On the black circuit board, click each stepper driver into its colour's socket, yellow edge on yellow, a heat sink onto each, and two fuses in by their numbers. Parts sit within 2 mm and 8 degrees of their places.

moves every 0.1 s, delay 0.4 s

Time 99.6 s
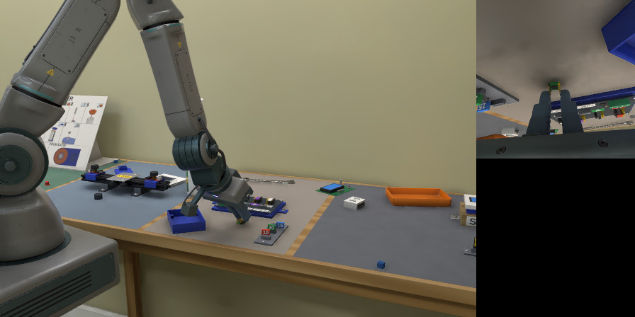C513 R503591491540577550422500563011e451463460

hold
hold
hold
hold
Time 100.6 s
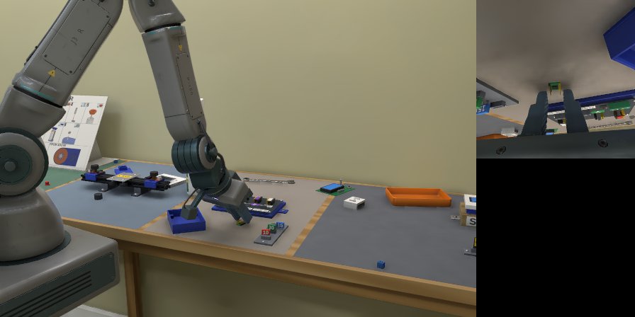C513 R503591491542574552422500563018e453464460

hold
hold
hold
R500500500500500500482
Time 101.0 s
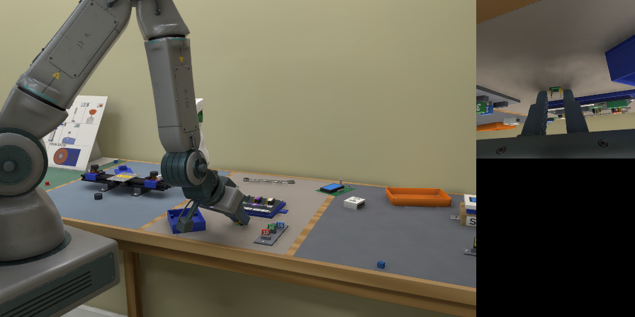C513 R502592489547565559422500563018e458467460

hold
hold
hold
hold
hold
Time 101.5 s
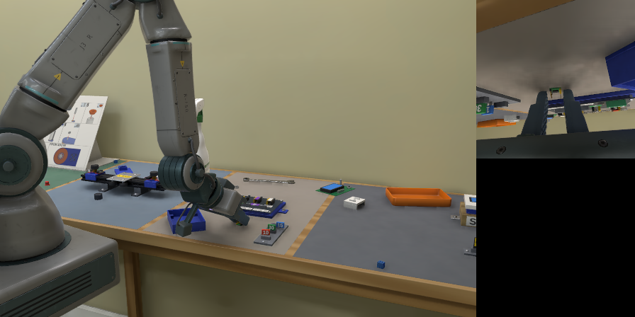C513 R502592489548564560422500563013e458467460

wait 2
R500499500499505501500
R500499500497509503500
R500497501494512506500
R500497500492513508500
R500496500491513510500
R501496501490512511500
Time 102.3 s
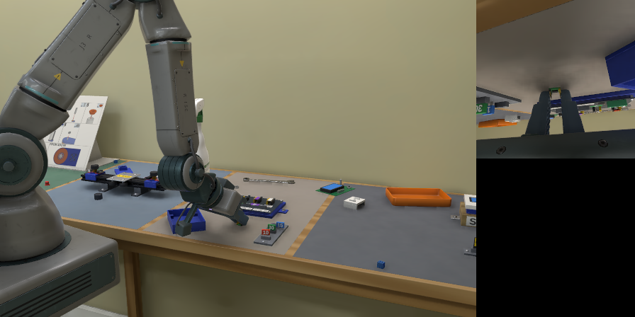C513 R502591489550566557425500566012e456466461

R501497501490511513500
R501497501491510514500
R501498499491508515500
R502498499490507515500
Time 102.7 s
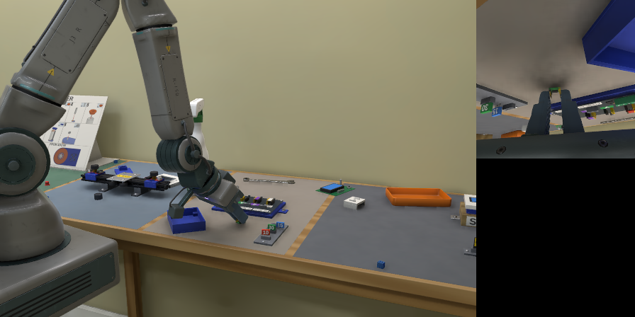C513 R502590489550577539438500579012e445460463

R502498499490506516500
R501498499491505517500
R501498499492504517500
R500499500492503517500
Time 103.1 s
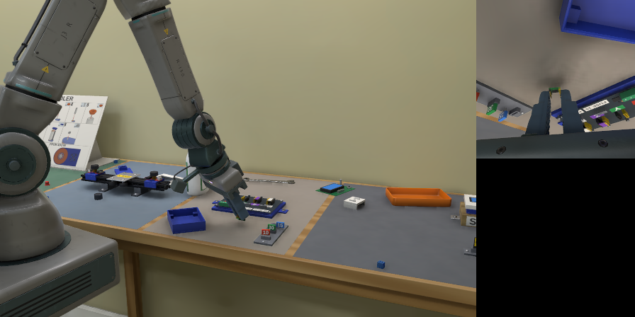C513 R502589490537591522450500586012e444458458

R500500501492502518500
R500500500492501518500
R501501499492501517500
R500501499492501517500
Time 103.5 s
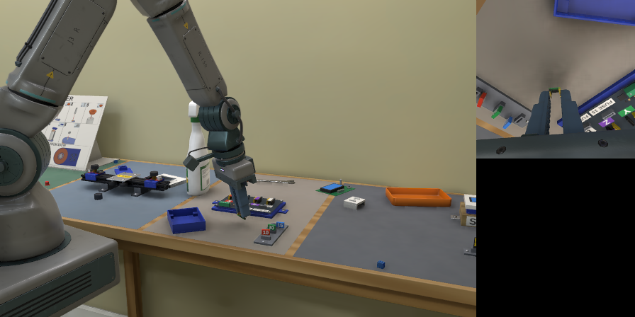C513 R503588490515599507456500590012e453462450

R500502500492500518500
R500502500492500518500
R500503499492500517500
R500503499492500517500
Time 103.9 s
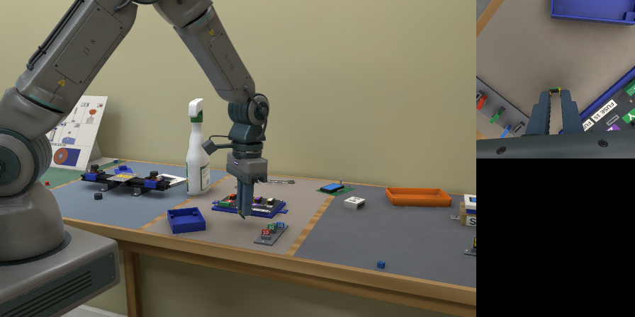C513 R503588490489599495458500591012e463469451

R500504500492499518500
R500504499492499517500
R499504499493500514500
R499503500494500511500
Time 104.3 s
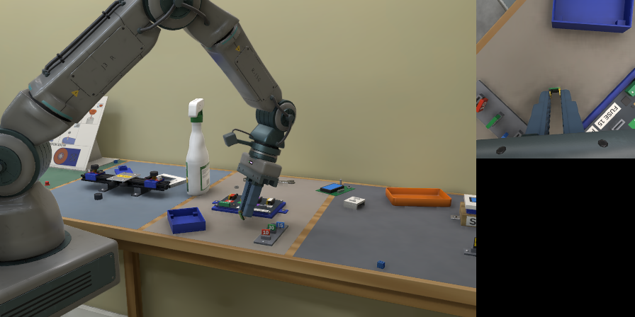C513 R503589489464592484458500591012e474481455

R500502500497500507500
hold
hold
hold
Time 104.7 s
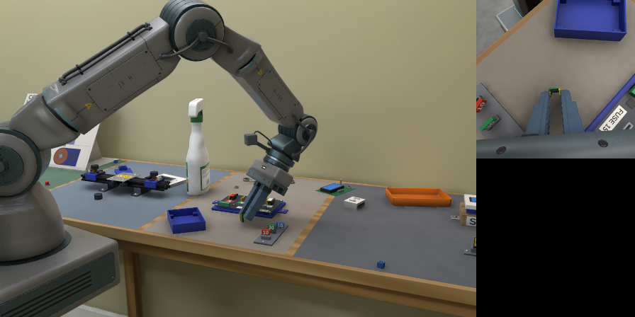C513 R503590489445579474458500591012e482493460

R500502500
R500504500
R500505500
R500504500
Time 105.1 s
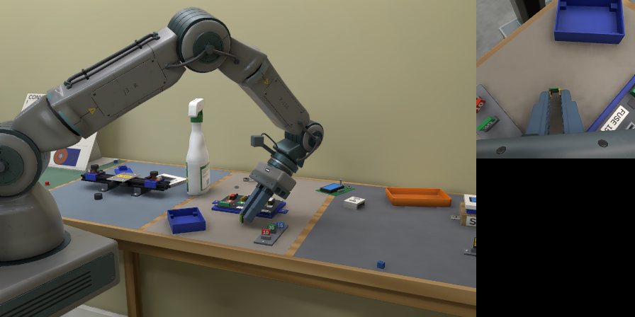C513 R503591489441576473458500591012e482494460

hold
hold
R500501500500500500509
hold
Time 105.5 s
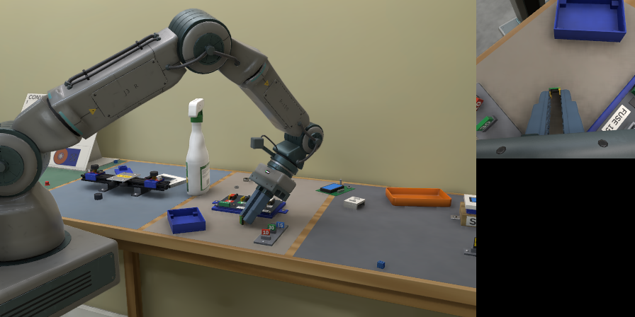C513 R503592489441576473458500591012e483495461

hold
R500500500500500499509
hold
hold
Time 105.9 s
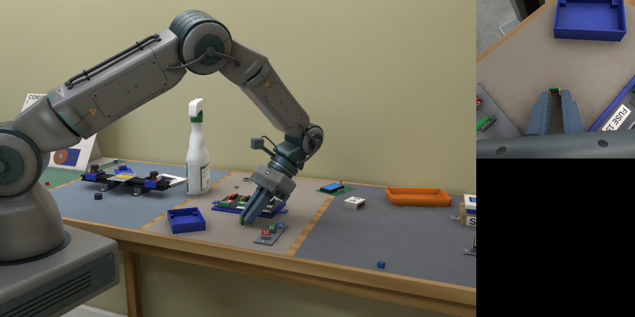C513 R503592489441576473458500591013e483495461

R500500500500500500510
R500500500500500500508
hold
hold
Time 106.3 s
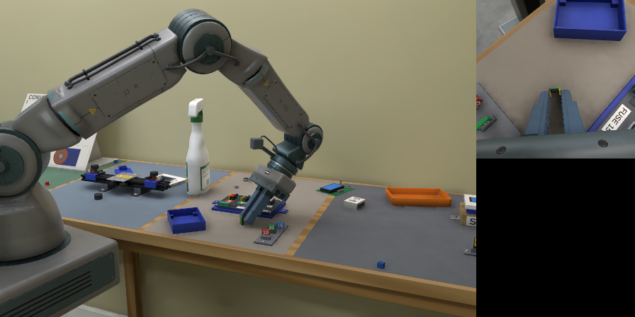C513 R503592489442577473458500591013e483495461

hold
hold
R499497500502499496507
R499495500504498491500e490480491
R499493499507496487500
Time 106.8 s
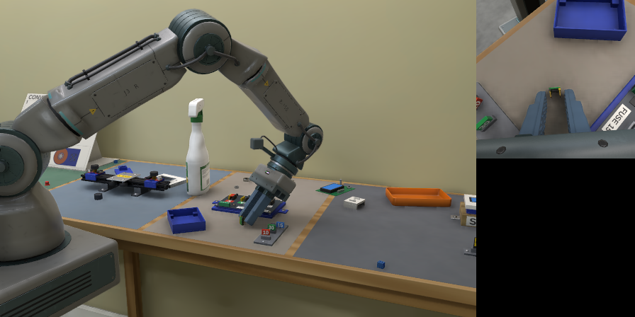C513 R503592489442577473458500591021e483495461

R499493499508495484500
R498493500509495483500
R498493500509494483500
R499494500509494484500
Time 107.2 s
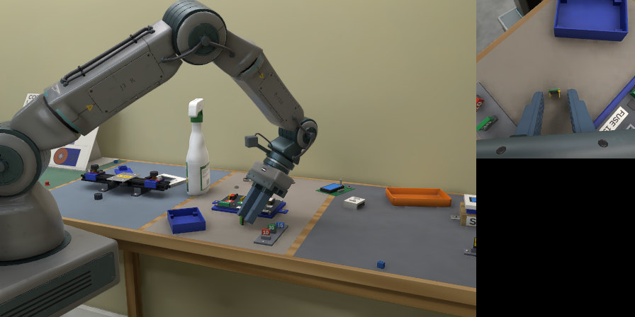C513 R503591489452584476455500589028e479488458

R499495500510494484500
R499496500510494484500
R499497499511495484500
R499498500511496485500
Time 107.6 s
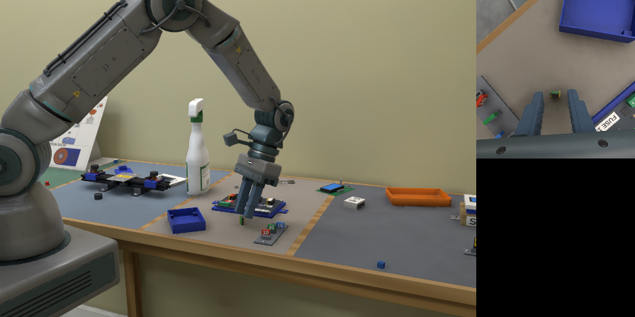C513 R502588489475596485448500585028e468474453

R498499499511497485500
R499500499511498484500
R499501500512500484500
R499502500512502484500
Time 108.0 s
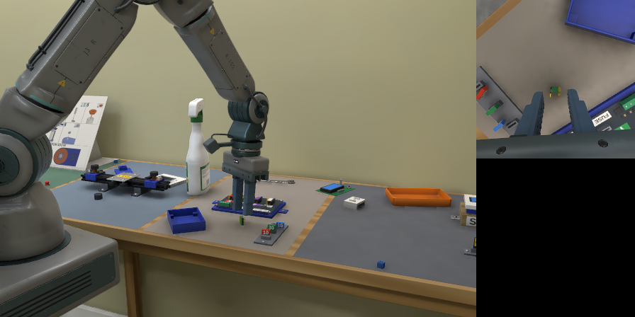C513 R502587489499600499441500581028e458464448

R498503500511504484500
R498504501510505485500
R498504501510506487500
R499504500509508487500e487503534
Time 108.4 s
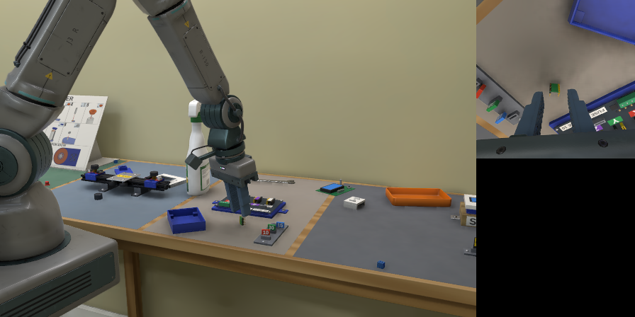C513 R501587489522596516441500581028e449459447

R500504499508509485500e492506534
R501504499507509486500
R501504499505508488500
R500503499503505493500
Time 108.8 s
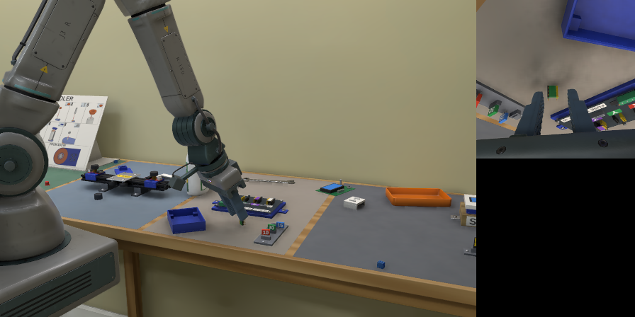C513 R500589489542587527448499586028e442458460

hold
hold
hold
R501502500500500500491
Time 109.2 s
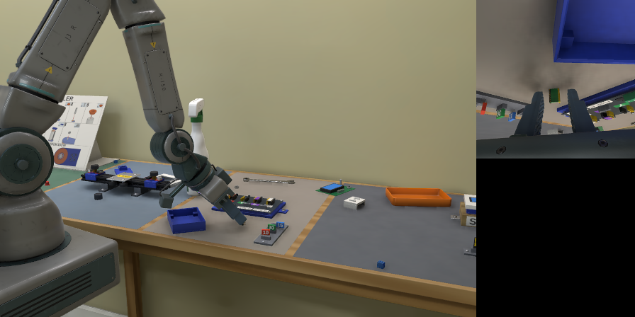C513 R500591489559576527458500591028e442461471

R503504499500500500472
hold
hold
hold
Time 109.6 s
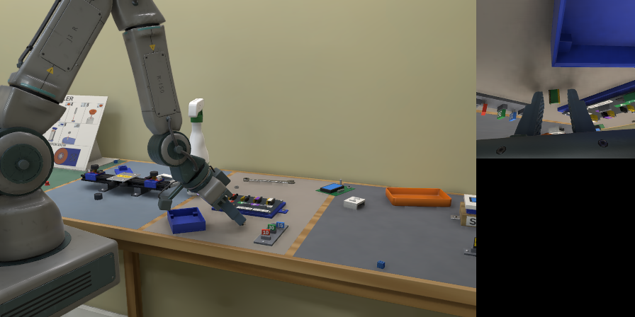C513 R500591488559576528458500591028e442462471

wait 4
R500495500
R500488502
R501483508498500504500
R502484514496500509500
R502487519494499513500
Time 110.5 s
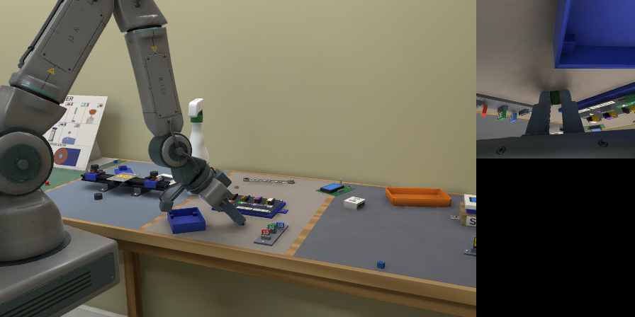C513 R501591488559576527458500591013e442462470

R501491522492498516500
R502494523492496517500
R502496522492495516500
R502498520492493515500
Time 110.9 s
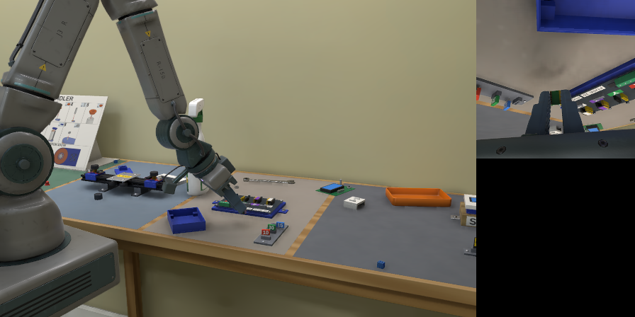C513 R501584493550583524458500591013e435457466

R501499521492490514500
R501499519492488513500
R501499517493487512500
R501500515493486510500
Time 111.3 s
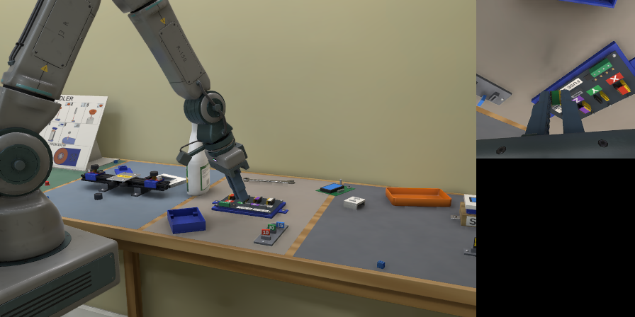C513 R502582503528595515451500587013e440458464

R501501514493485509500
R501501513493484507500
R501500512493484506500
R501500511493484505500
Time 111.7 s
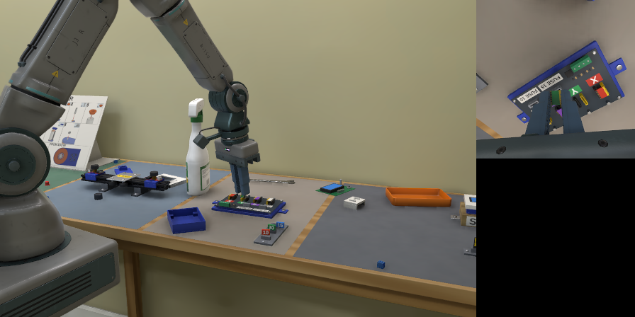C513 R503582510509599508436500576013e448463466

R501501511494484505500
R501501510494485504500
R501502508495487503500
R500504507497491501500
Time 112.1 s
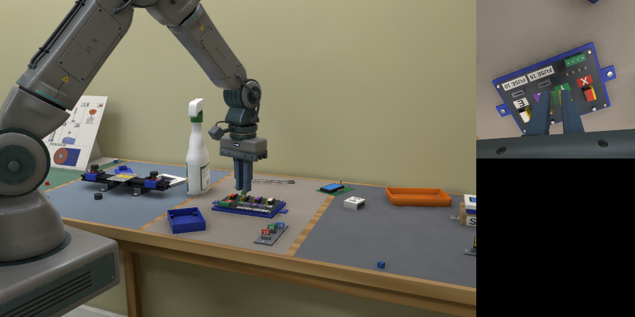C513 R503582516499600498419500559013e454468470

R500506505498494501500
R500504503
R500502501500499500500
hold
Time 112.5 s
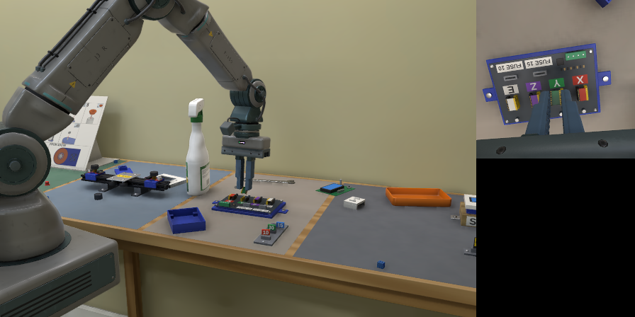C513 R503583519495599490410500543013e457472474

hold
R500502499500500500509
R499504498
R499505498
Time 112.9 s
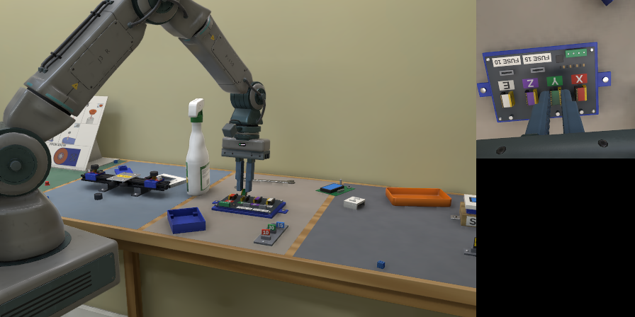C513 R503584520495599489409500540013e458473475

R500504500500501500509
hold
R500501500500500500500
hold
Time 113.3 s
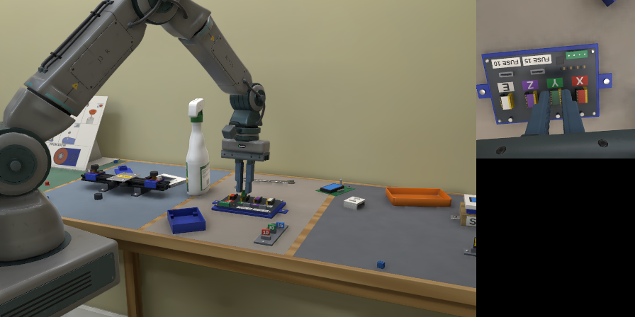C513 R503586520495599489408500540013e458474475

hold
R500501500
hold
hold
R500501500500500500510
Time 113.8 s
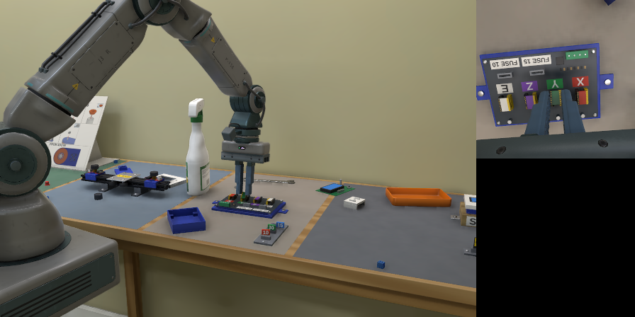C513 R503586520495599489409500541013e458474475

R500501500500500500505
hold
hold
hold
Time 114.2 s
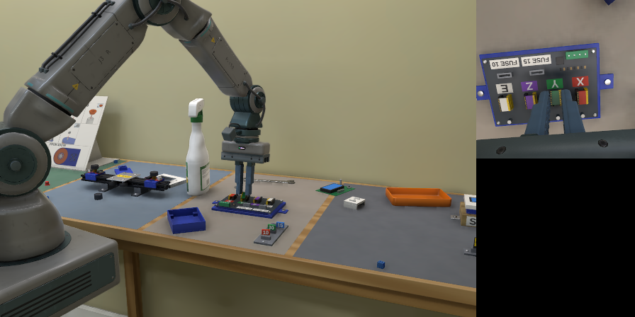C513 R503586520495599489409500541024e458474476

hold
R500497500503500499500
R501495500506500497500
R501495500508499496500
R500496501507499497500
hold
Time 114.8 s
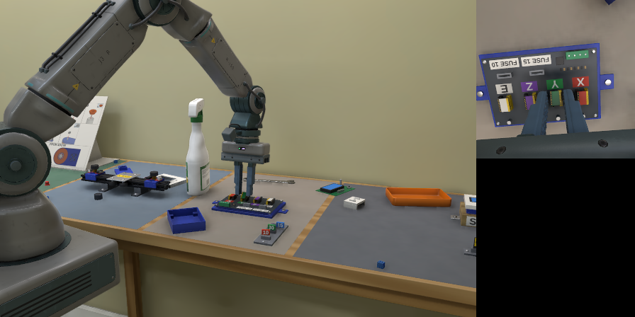C513 R503587520495599490409500541018e458474475

hold
R500500500
hold
R500499500500500500491
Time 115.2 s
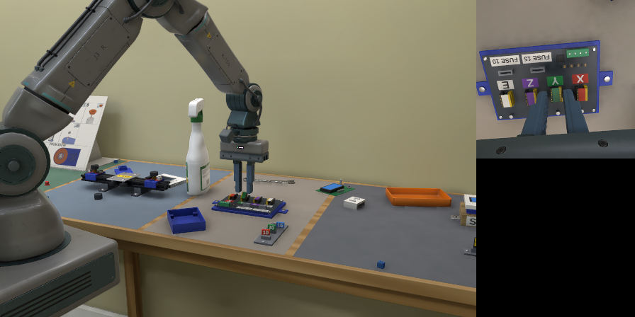C513 R503585520500600499408500540018e457470471

hold
R500500500
hold
hold
R500502501
